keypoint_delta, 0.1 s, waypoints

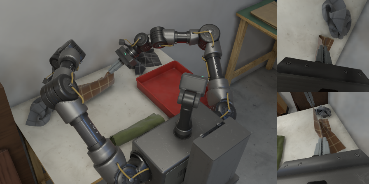R -96 1075 1273, -73 57 -37, -50 -8 86, 2. L -302 1076 1120, -8 99 11, -59 -14 79, 2. Base. Camera 1212, 2 69 72, 100 -3 0

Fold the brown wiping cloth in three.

R504491496497499503502500495 L504492496502500496497499503 B501500500
